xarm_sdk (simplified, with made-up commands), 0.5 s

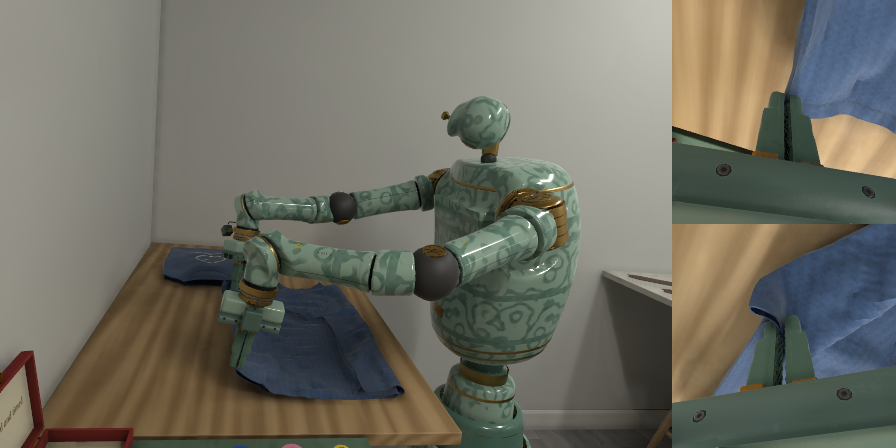R 659 -118 879, 10 13 -99, -65 -74 -16, 5. L 658 271 870, 18 0 -98, -98 0 -18, 3. Base. Camera 695 1171 1319, -20 -96 -19, -98 19 11
right.set_servo_cartesian([659.2, -117.9, 879.3, -170.6, 0.3, -41.1])
right.set_gripper_position(38)
left.set_servo_cartesian([657.7, 271.3, 870.5, -169.5, 0.0, -90.1])
left.set_gripper_position(22)
base.move(0.0, 0.0, 0.0)

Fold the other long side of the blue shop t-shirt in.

right.set_servo_cartesian([682.3, -113.4, 833.2, -166.6, 0.0, -38.8])
right.set_gripper_position(50)
left.set_servo_cartesian([685.1, 273.9, 847.1, -163.3, 0.4, -90.1])
left.set_gripper_position(6)
base.move(0.1, 0.0, 0.0)
